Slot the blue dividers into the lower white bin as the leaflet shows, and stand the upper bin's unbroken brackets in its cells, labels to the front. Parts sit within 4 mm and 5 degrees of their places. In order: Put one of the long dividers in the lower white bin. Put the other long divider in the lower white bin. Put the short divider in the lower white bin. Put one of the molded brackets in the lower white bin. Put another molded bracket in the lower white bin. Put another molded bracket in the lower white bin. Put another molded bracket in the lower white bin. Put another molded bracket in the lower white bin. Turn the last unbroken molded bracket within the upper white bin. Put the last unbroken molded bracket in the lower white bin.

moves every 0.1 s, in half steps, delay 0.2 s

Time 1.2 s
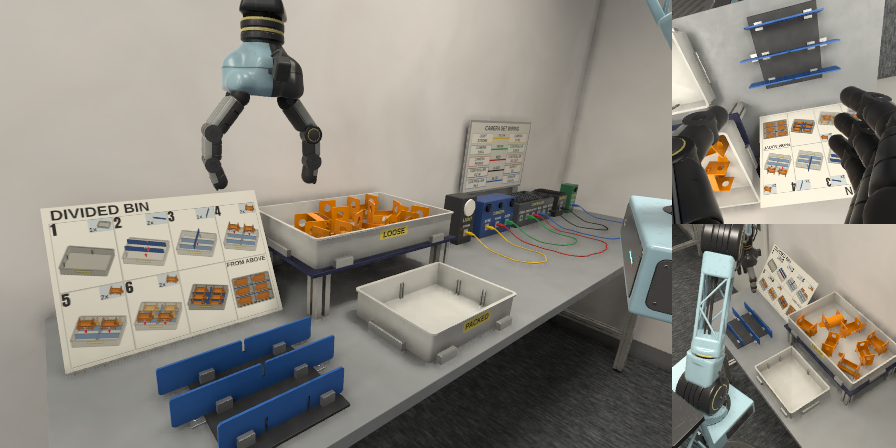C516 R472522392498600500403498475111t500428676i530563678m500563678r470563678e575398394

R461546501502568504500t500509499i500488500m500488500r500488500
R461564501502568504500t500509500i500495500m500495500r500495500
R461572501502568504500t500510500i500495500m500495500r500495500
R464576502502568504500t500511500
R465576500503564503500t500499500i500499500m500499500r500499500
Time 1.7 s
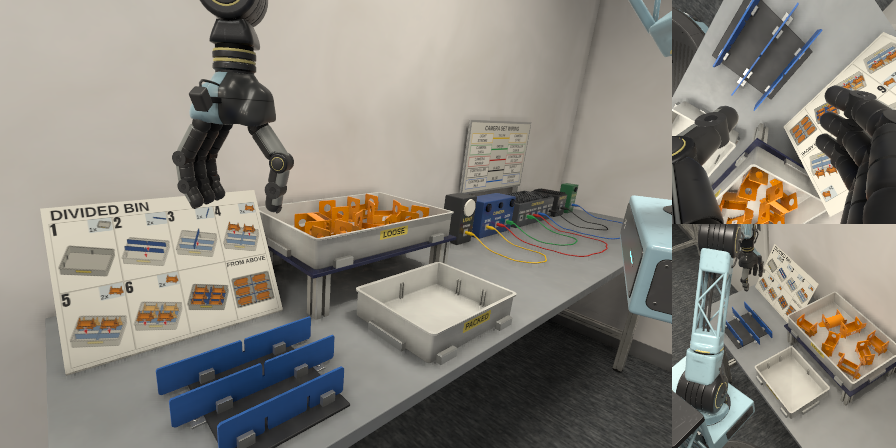C516 R460537393497600502411496545085t500442676i530550678m500550678r470550678e562406388

R470566500503556503500t500507500i500495500m500495500r500495500
R475552502501544502500t500502500i500499500m500499500r500499500
R486534502501530502500t500505500
R492518501501516502500t500505500i500499500m500499500r500499500
R497508499501506502500t500503500i500501500m500501500r500501500
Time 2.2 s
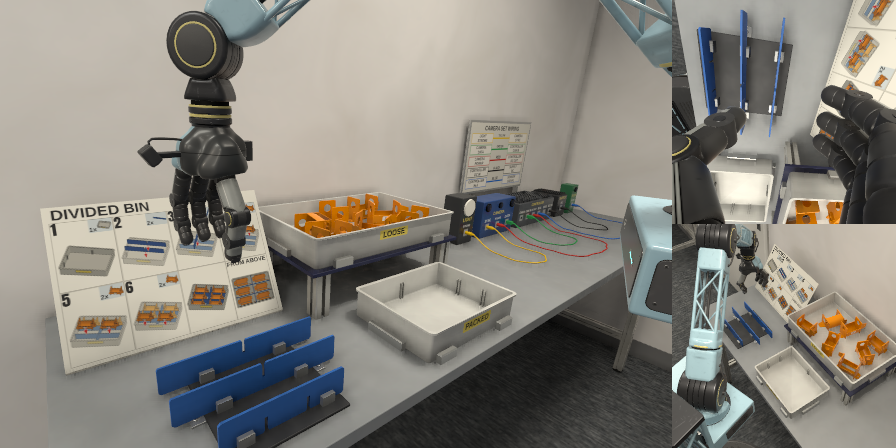C516 R454551393498600504436496577077t500447676i530547678m500547678r470547678e550416382

R500502500
hold
hold
Ri500499500m500499500r500499500
R510504502t500504500i500496500m500496500r500496500
R520512507501502502500t500507500i500493500m500493500r500493500
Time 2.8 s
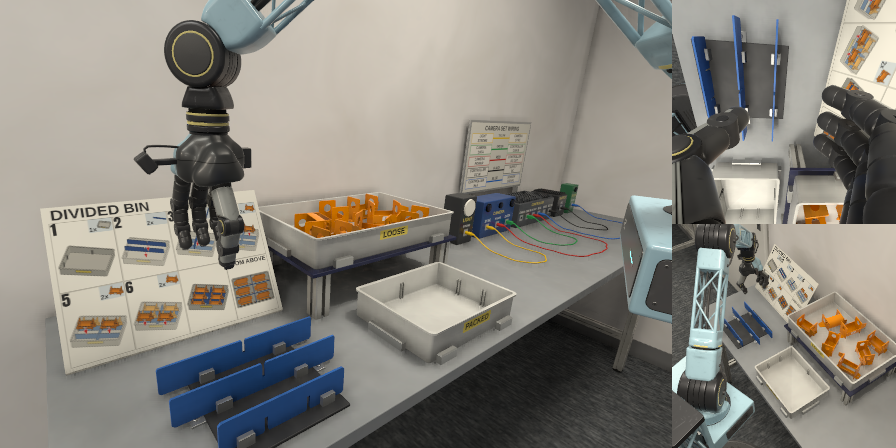C516 R453552393497600504438495578074t500450676i530547678m500547678r470547678e549417382

R530530509t500510500i500490500m500490500r500490500
R534550509t500512500i500489500m500489500r500489500
R523570508t500512500i500488500m500488500r500488500
R508582503t500503500i500499500m500499500r500499500
R501590502t500511498i500494499m500494499r500494499
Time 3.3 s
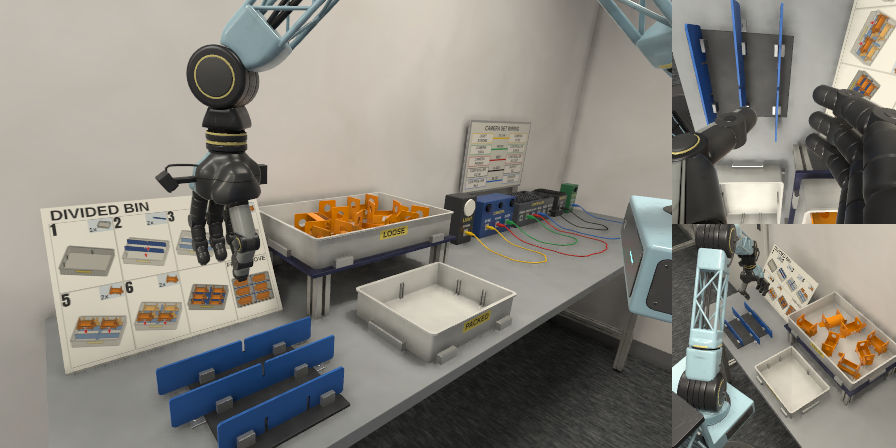C516 R460562395496600504439494579049t500462676i530534678m500534678r470534678e549418383

R500588500t500502500i500498500m500498500r500498500
R500574500i500499500m500499500r500499500
R502558499t500510498i500495499m500495499r500495499
R503538501t500501500i500499500m500499500r500499500
R501520502t500505499i500498500m500498500r500498500
